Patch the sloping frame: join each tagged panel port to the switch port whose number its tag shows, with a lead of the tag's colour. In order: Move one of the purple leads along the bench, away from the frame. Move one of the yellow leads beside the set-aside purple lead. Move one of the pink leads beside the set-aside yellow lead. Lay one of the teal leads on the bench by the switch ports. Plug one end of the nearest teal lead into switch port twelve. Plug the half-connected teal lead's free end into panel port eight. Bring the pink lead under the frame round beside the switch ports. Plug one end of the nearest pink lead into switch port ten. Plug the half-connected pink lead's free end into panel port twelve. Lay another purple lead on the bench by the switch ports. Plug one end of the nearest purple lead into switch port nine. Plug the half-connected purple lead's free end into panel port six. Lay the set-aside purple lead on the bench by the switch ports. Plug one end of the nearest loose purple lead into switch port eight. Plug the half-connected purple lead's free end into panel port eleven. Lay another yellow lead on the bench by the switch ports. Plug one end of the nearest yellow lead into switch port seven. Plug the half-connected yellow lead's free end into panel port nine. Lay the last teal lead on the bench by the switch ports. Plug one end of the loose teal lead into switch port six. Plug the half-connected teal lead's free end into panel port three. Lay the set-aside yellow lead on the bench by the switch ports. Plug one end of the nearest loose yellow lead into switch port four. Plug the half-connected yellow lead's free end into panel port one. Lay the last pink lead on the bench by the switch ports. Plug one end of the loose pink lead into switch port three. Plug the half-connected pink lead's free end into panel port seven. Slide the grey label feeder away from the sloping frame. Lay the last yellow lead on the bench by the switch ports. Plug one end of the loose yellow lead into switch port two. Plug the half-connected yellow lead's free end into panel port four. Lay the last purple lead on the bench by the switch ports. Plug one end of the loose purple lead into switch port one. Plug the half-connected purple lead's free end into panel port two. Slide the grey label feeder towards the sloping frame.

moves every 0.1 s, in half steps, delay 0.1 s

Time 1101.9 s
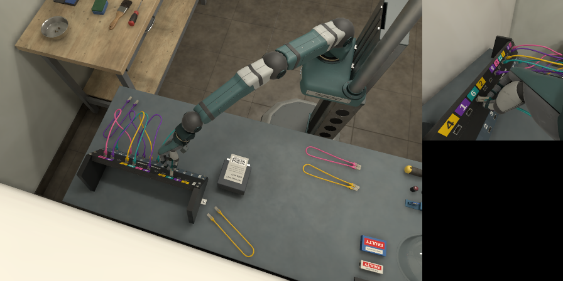C568 R448777332505581441403518518002t515534625i516557625m506544564e547720409

R500500496
R501500497498500501500
R501500497
R503500496t501510497i502491497
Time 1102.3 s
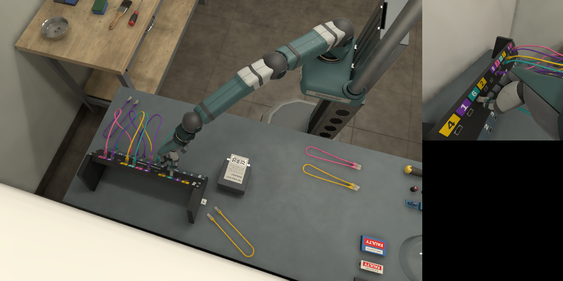C568 R448777331504581441403518517002t515534625i516557625m506544564e547721409

Rt500509498i501492498
R501502497t501510497i502491497
Rt501512496i502489496m500501499
R499502498t501513496i502487496
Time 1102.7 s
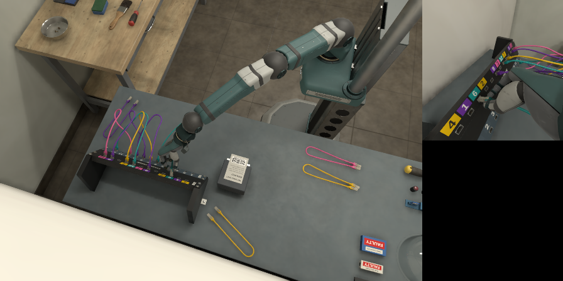C568 R448777331504581441403518517002t515534625i516557626m506545564e548720409

Rt502515495i502486495
Rt502516495i502485494
Rt502517494i503484493
hold
